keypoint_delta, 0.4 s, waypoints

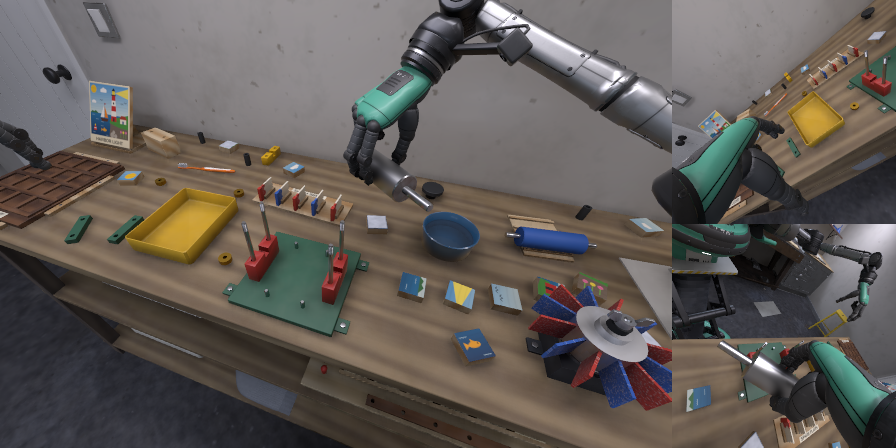R 72 224 373, 0 100 0, -88 0 -47, 36, tips 15 22 124, 24 73 126, 7 73 126, -10 42 56, -22 42 51. L -456 211 309, 0 100 -1, -32 -1 -95, 96, tips 15 12 123, 23 -106 124, 6 -106 125, -10 -40 66, -21 -39 60. Base. Head -7 36. Camera 451, 1 67 74, 100 -1 0

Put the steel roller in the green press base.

R442498483479500503521500496t506543481i497475492m498476490r500501500l500500500 L500499499500501501500500501t500500500i499500500m500500500r500500500l500500501 B500500500 E499500
